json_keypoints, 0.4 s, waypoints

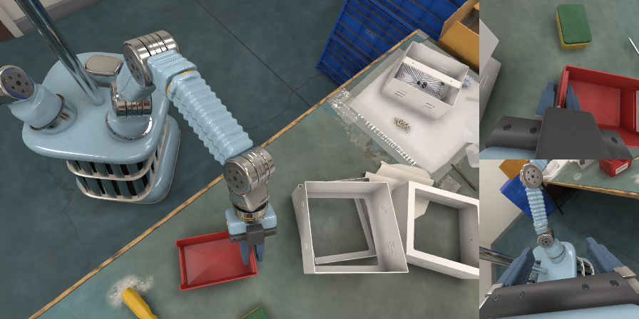R 353 -35 220, -37 78 -50, 91 21 -35, 94. L 508 619 44, 58 14 -80, 28 -96 4, 21. Camera 562 566 680, -40 1 -92, -9 99 5
{"right": {"points": [398.3, -128.3, 279.9, 301.4, -47.0, 239.5, 405.4, -22.5, 199.8]}, "left": {"points": [438.5, 602.5, 140.7, 513.9, 599.2, 45.3, 502.6, 638.5, 43.7]}}

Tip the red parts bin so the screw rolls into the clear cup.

{"right": {"points": [398.1, -129.3, 279.7, 301.2, -47.9, 239.3, 405.3, -23.4, 199.7]}, "left": {"points": [437.8, 601.8, 143.4, 514.7, 590.7, 47.5, 498.9, 646.4, 45.8]}}
